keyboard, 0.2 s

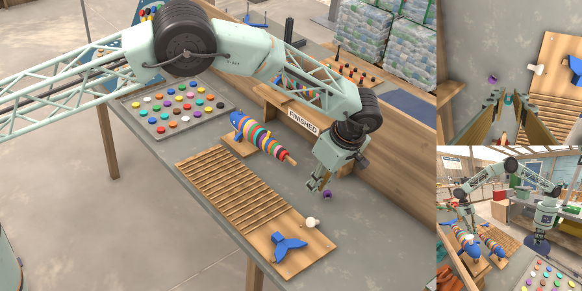R 293 954 976, -15 96 23, -80 2 -60, 22. Base. Camera 1027, 0 63 77, 100 0 0

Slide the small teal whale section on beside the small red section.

> a5 r5 w5 i6 j5 x22
